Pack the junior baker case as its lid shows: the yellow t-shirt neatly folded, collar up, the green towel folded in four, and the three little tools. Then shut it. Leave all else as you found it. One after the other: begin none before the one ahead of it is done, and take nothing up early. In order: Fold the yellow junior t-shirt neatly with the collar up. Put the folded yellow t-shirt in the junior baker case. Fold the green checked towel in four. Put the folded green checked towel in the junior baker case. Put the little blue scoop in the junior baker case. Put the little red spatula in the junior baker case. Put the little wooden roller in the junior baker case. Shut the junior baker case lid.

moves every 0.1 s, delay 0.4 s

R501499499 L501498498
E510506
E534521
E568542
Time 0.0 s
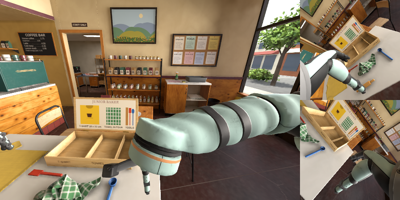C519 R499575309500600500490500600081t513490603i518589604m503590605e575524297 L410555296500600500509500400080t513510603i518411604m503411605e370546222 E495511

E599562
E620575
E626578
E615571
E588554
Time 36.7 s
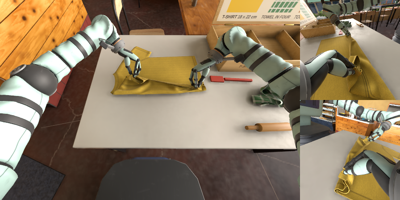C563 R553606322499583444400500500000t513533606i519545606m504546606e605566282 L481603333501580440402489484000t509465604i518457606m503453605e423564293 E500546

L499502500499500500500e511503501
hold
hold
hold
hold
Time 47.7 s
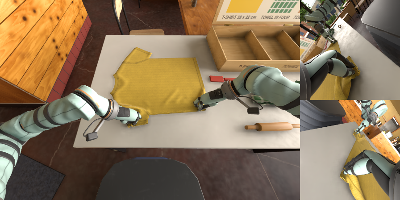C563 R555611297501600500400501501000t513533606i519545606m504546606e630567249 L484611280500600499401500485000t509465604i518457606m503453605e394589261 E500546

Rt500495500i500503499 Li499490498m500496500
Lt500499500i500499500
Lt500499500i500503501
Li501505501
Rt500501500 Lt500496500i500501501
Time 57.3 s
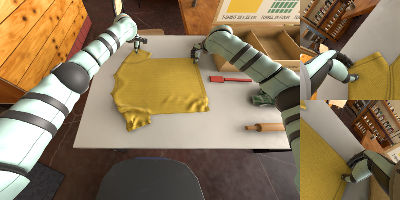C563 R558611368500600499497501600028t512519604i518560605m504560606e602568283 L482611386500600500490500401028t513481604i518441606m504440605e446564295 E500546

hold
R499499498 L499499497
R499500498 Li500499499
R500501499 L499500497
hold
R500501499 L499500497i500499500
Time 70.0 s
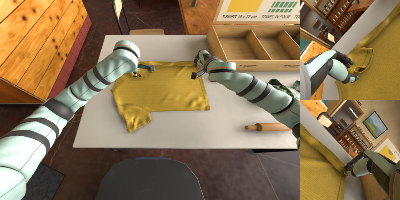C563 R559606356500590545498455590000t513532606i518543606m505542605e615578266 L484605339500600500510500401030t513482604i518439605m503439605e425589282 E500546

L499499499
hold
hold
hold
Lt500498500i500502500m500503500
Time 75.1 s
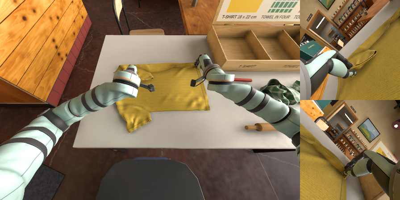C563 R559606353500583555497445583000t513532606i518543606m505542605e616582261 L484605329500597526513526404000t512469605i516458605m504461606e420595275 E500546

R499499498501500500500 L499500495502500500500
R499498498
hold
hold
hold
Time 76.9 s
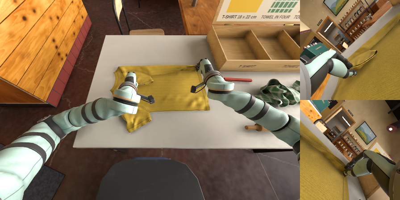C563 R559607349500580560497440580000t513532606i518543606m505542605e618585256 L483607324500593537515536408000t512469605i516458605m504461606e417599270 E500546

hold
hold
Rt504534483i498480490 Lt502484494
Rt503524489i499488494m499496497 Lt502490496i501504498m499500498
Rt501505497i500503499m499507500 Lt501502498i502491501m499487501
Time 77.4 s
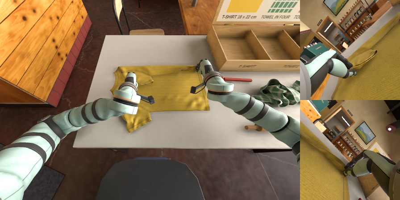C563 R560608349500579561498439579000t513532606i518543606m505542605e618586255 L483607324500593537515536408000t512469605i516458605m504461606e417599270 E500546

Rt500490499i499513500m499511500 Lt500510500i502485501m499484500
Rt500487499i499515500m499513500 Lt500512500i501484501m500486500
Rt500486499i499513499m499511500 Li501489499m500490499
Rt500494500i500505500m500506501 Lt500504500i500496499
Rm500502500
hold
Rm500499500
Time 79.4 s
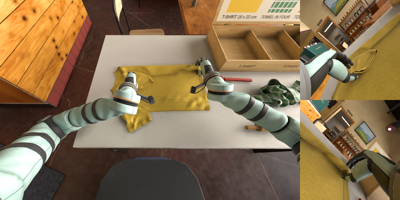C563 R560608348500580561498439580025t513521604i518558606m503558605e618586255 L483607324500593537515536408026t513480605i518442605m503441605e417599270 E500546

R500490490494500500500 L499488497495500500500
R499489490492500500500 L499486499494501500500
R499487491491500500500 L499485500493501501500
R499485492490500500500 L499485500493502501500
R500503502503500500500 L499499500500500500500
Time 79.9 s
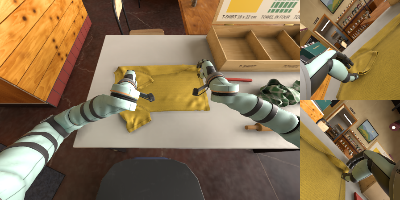C563 R559605343500583555497445583025t513521604i518558606m503557605e620583254 L483603322500595531514530406026t513480605i518442605m503441605e420599271 E500546

hold
hold
hold
hold
Le495492506
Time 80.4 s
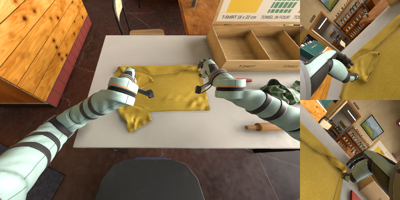C563 R559603341500587550497450587025t513521604i518558606m503557605e622579256 L483601322500596527514527405026t513480605i518442605m503441605e422600271 E500546

Le485476517
Le479463524
Le480456525
Le484452524
Le488450522
Le493464515
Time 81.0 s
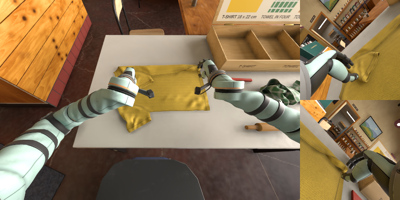C563 R559603341500586550497450586025t513521604i518558606m503557605e621580255 L483600322500596527513527405026t513480605i518442605m503441605e419596274 E500546

hold
hold
hold
R500495499e497503498 L500495499e501503497
R500487499501500500500e491508492 L500487499e503508489
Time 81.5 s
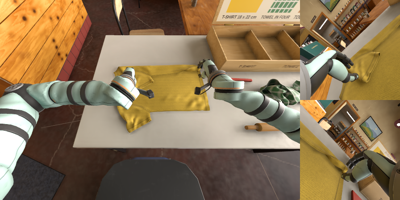C563 R559603341500586550497450586025t513521604i518558606m503557605e621580255 L482601322500596528514527405026t513480605i518442605m503441605e411573285 E500546

R499479499e485507488 L500480498501500500500e505507482
R499474498501500500500e482504487 L499475497e507504478
R499471497e481501489 L499471497e510504477
R499476499e483496491 L499475499e510499480
R499479500e485493492 L500479500e509495481
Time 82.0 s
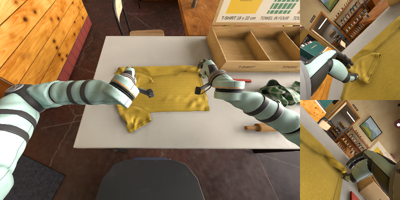C563 R559603342500586551497449586025t513521604i518558606m503557605e620584254 L483600323500596527513527405026t513480605i518442605m503441605e412576284 E500546

R500480500e486491492 L500481499e508493482
R500480499e486490493 L499481499e509493482
R499480499e485490493 L499480499e511495481
R499481499e485490493 L500481499e513496480
R499483499e483491493 L500482499e517498478
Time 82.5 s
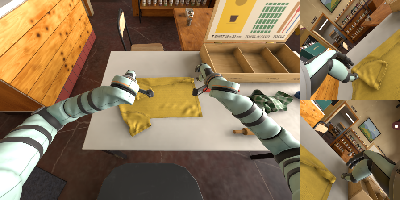C558 R559604350500586552497448586025t513521604i518558606m503557605e611598257 L482602332500596528514527405026t513480605i518442605m503441605e417592282 E500546

R500486500e481492492 L499486499e519500475
R500493499499500500500e481498492 L500493499500500500500e521506475
R499498499e486503496 L500499499e517509483
hold
L499499500
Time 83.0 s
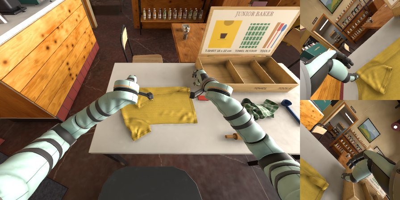C555 R559608358500586552497448586025t513521604i518558606m503557605e603606259 L482605339500596527514527405026t513480605i518442605m503441605e424604278 E500546

hold
hold
R499497499499500499500t500497500i500503500m500503500 L498497492499500500500t500501500i500499500m500499500
R499499501497500499500 L495498486498499500500
R499501503495500500500 L494499483497499500500
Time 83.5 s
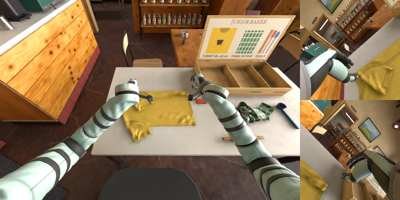C554 R559612360500586550497450586025t513521604i518558606m503557605e598611259 L482609342500596527514527405026t513480605i518442605m503441605e430611273 E500546

R500501504495500500500 L493500481497500501500
R499502505494501500500 L493501477496500501500
R499505505492501500500 L493502472495499500500
R499507507491500500500 L493505469494499500500e508513478
R499508508490500500500 L494507468493500500500e509512477
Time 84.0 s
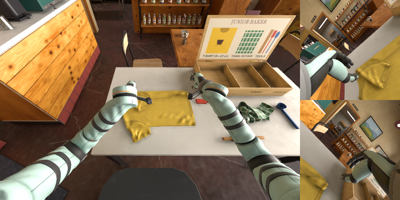C554 R559613361500588547497453588030t513518605i518561606m503560605e597610261 L481609337500597524514524404027t512481605i518441605m503440605e431614270 E500546

R499510509489500501500 L496509468493500500500e511512474
R500512509488500500500 L498511468493499501500e511511473
R500513509489500500500 L500515470494499501500e505509474
R500513509490500500500 L502519473495500500500e498508476
R499514509490500500500 L504521476495500500500e494506480
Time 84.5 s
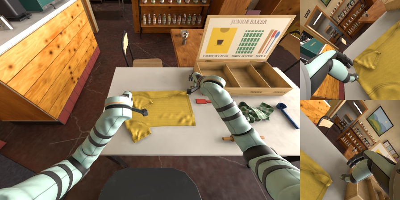C554 R559617365501595532497468595031t513518605i518561606m503560605e595607268 L477612322500599515514515402028t512481605i518441605m503440605e435620258 E500546

R499514508491500500500 L505521480496500500500
R500512506493500500500 L505519484497500500500
R500510505495500500500 L505517487497500500500
R500508504496500500500 L505513490
R500506503497501500500 L504510492498500500500
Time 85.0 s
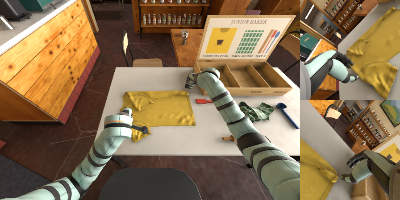C554 R559626370500599511497489599031t513518605i518561606m503560605e591603277 L478622306500600505515505401028t512481605i518441605m503440605e436625244 E500546

L502505495
L500501498
hold
hold
R499499500498499500500
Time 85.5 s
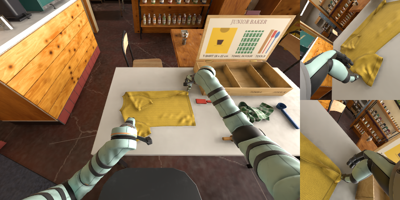C554 R559633373500600501498499600031t513518605i518561606m503560605e587601281 L481631300499600500515500401028t512481605i518441605m503440605e433626239 E500546

R499499501495499500500
R499501502493500500500
R499504503492500500500
R499507503490500500500
R499510501489500500500
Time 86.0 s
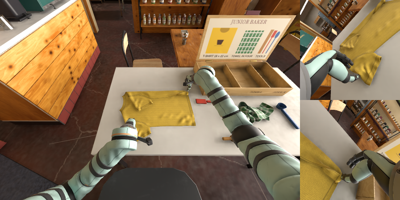C554 R559633373500600499497501600031t513518605i518561606m503560605e587600282 L481632299500600500515500401028t512481605i518441605m503440605e433626239 E500546

R499511500490500500500
R500510499491500500500
R499510498493500500500
R499508497495500500500
R500503497
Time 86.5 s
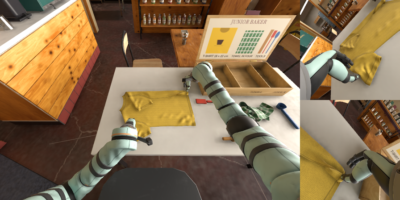C554 R558637374500598482497518598031t513518605i518561606m503560605e581595289 L481632299500600500515500401028t512481605i518441605m503440605e433626239 E500546

hold
hold
hold
R500499497
R500499495
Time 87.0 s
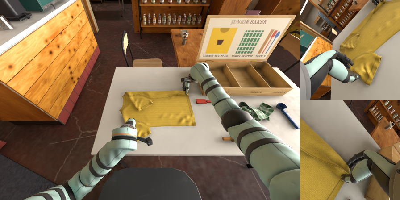C554 R558643373500595470497530595031t513518605i518561606m503560605e577592292 L481632299500600500515500401028t512481605i518441605m503440605e433626239 E500546

R500498494
R500498493
R499498491
R499498490
R500498489
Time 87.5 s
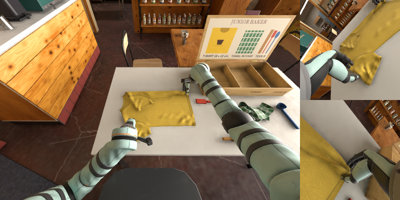C554 R558643372500596470497530595031t513518605i518561606m503560605e578593291 L481632299500600500515500401028t512481605i518441605m503440605e433626239 E500546

R500498488
R499499487
R499499487
R500499487
R500499487
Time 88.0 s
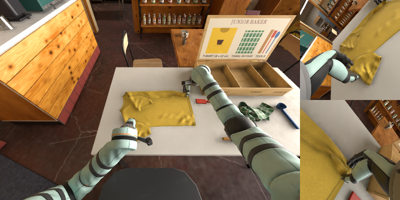C554 R559643367500596471497529596031t513518605i518561606m503560605e581597288 L481632299500600500515500401028t512481605i518441605m503440605e433626239 E500546

R499498489
R500499490
R500499491
R499499492
R499499494
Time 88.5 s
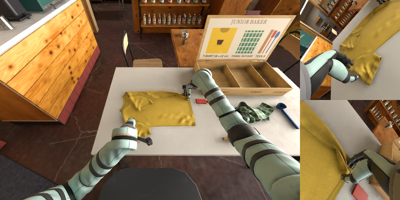C554 R558643361500596471497529596031t513518605i518561606m503560605e584601282 L481632299500600500515500401028t512481605i518441605m503440605e433626239 E500546

R500499495
hold
Ri500499500
R499498499
hold
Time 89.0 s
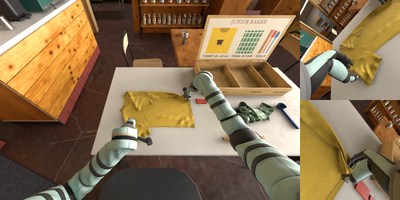C554 R558643357500596471497529596031t513518605i518561606m503560605e585604279 L481632299500600500515500401028t512481605i518441605m503440605e433626239 E500546

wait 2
R500498502
R500497505501500500500
R499496508502501500500
R499495510502501500500
R500493510503500500500
R500491509504500500500
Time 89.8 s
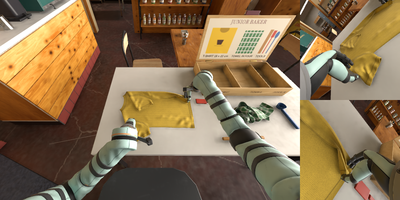C554 R559643358500596471497529596030t513518604i518560606m503560605e585604279 L481632299500600500515500401028t512481605i518441605m503440605e433626239 E500546

R500489507505500500500
R499488505507500500500
R499487503507500499500
R499487502506500500500
R499488501505500500500
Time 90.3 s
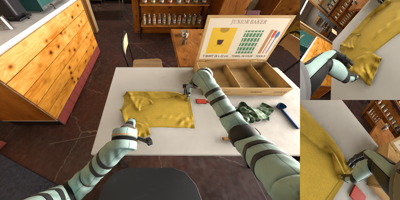C554 R558640363500597476498524597030t513518604i518560606m503560605e584601282 L481632299500600500515500401028t512481605i518441605m503440605e433626239 E500546

R499489500504500500500
R499490499503500500500
R499492499503500500500
hold
hold
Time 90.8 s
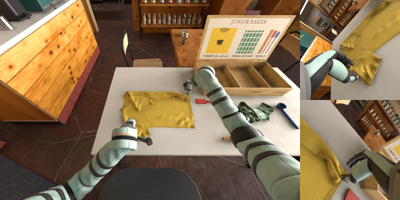C554 R558634365500599487498513599030t513518604i518560606m503560605e586602281 L481632299500600500515500401028t512481605i518441605m503440605e433626239 E500546

R500498499
hold
Rt500503500i500496500m500497500
R500498497501501499500i500497500m500499500
R500499496501503499500t501513498i500492498m500496499
R500499495501504500500t500503500i500498500m500497500
R500500493502505500500t500508498i500493498m500496499
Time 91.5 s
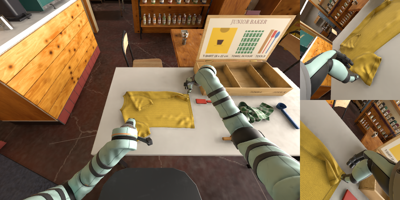C554 R558632366500599490498510599030t513518604i518560606m503560605e587602280 L481632299500600500515500401028t512481605i518441605m503440605e433626239 E500546

R501503492503506500500t499497501i500502501m500499501
R500504492503507499500
R500506493503508499500
R500508493503508500500i500501500
R499509494503508500500
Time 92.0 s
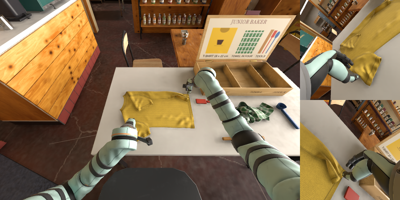C554 R558633363500600493505507600015t513527603i518552604m503555605e587604278 L481632299500600500515500401028t512481605i518441605m503440605e433626239 E500546

R500509496503507499500
R500510497502505499500m500500499
R499510498501503500500
R500510498500502500500e501501499
R500508498500502500500e501500500
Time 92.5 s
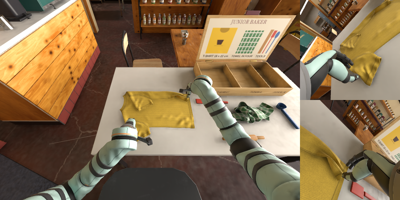C554 R559638361500600499520501598020t512523605i518555605m503556606e586609273 L481632299500600500515500401028t512481605i518441605m503440605e433626239 E500546

R500504499
hold
hold
R499498499
hold
